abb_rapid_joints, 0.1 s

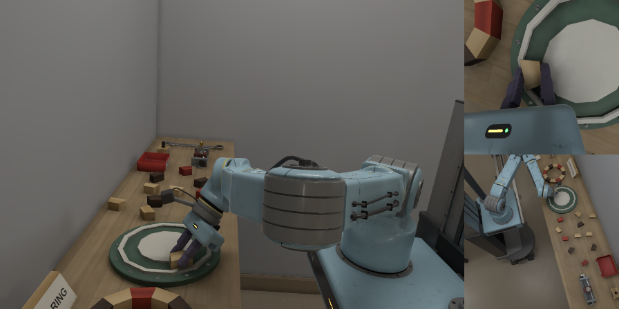R joints -55 78 -80 139 88 111 27, 500 61 889, 53 31 -79, 50 -87 0, 28. Torso joints 536. Camera 426 729 1315, -3 -96 -29, -100 1 8
MoveAbsJ [-55.3,78.2,-80.4,138.8,88.0,111.2,26.9], vmax, fine, tool0;
g_MoveTo 27.8;
Set_torso [536.3];

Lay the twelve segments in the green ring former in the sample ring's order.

g_MoveTo 42.0;
